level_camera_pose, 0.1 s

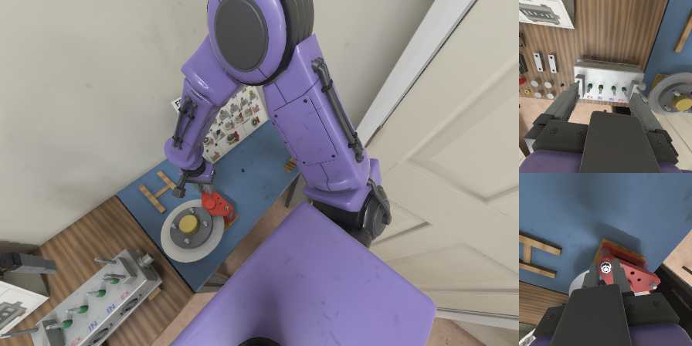R -192 543 297, 0 100 0, 100 0 -9, 26. L -485 416 1, 0 100 0, 70 0 72, 94. Base. Head -46 56. Camera 660, 0 83 56, 100 0 0
R452636324500600500600500491026 L379604250500600500570500572094 B500500500 E500500

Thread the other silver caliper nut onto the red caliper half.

R452632324 E501500
